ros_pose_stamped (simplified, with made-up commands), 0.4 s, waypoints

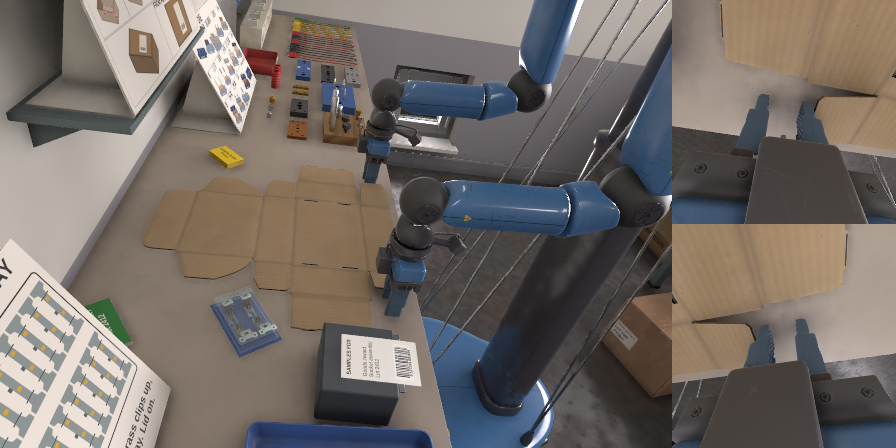R 353 -219 21, 0 0 -100, -1 -100 0, 26. L 354 204 21, 0 0 -100, -1 -100 0, 33. Base. Camera 575 788 623, -13 -79 -59, -99 4 15
right_pose: {position: {x: 0.3529, y: -0.2192, z: 0.0214}, orientation: {x: -1.000, y: 0.004, z: 0.002, w: 0.000}}
right_gripper: {position: 0.0262}
left_pose: {position: {x: 0.3544, y: 0.2036, z: 0.0213}, orientation: {x: 1.000, y: -0.004, z: 0.000, w: 0.000}}
left_gripper: {position: 0.0327}
base: {forward: 0.0000, left: 0.0000, turn_left: 0.000}

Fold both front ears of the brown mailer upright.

right_pose: {position: {x: 0.3539, y: -0.1966, z: 0.0534}, orientation: {x: -1.000, y: 0.000, z: 0.001, w: 0.000}}
right_gripper: {position: 0.0382}
left_pose: {position: {x: 0.3547, y: 0.1801, z: 0.0532}, orientation: {x: 1.000, y: -0.004, z: 0.000, w: 0.000}}
left_gripper: {position: 0.0379}
base: {forward: 0.0000, left: -0.0001, turn_left: 0.000}
